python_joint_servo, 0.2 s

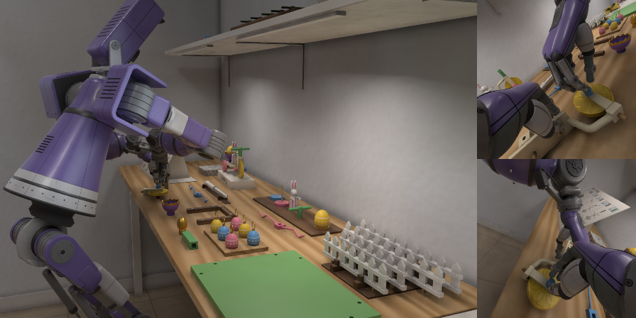R joints 88 7 -90 104 34 -69 52, 397 175 76, 0 0 -100, 66 75 0, 11, tips 15 34 124, 24 58 125, 6 61 125, -10 40 66. L joints 36 46 -10 98 84 -69 -50, 462 240 47, 3 -17 -99, -50 85 -16, 2, tips 16 -39 124, 21 -58 127, 4 -54 125, -12 -52 121. Torso joints 431. Base. Camera -693 -1309 476, 72 68 -17, 69 -73 0
right.servo_j([1.534, 0.129, -1.563, 1.813, 0.593, -1.197, 0.899])
right.gripper.move(0.011)
right.move_thumb(0.015, 0.034, 0.124)
right.move_index(0.024, 0.058, 0.125)
right.move_middle(0.006, 0.061, 0.125)
right.move_ring(-0.010, 0.040, 0.066)
left.servo_j([0.627, 0.802, -0.181, 1.710, 1.459, -1.198, -0.870])
left.gripper.move(0.002)
left.move_thumb(0.016, -0.039, 0.124)
left.move_index(0.021, -0.058, 0.127)
left.move_middle(0.004, -0.054, 0.125)
left.move_ring(-0.012, -0.052, 0.121)
torso.move(0.431)
base.move(0.000, 0.000, 0.000)

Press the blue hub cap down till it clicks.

right.gripper.move(0.002)
right.move_thumb(0.015, 0.038, 0.124)
right.move_index(0.024, 0.053, 0.126)
right.move_middle(0.006, 0.056, 0.125)
left.servo_j([0.627, 0.801, -0.182, 1.708, 1.458, -1.197, -0.872])
left.gripper.move(0.000)
left.move_thumb(0.015, -0.064, 0.112)
left.move_index(0.020, -0.044, 0.122)
left.move_middle(0.005, -0.048, 0.121)
left.move_ring(-0.012, -0.049, 0.120)
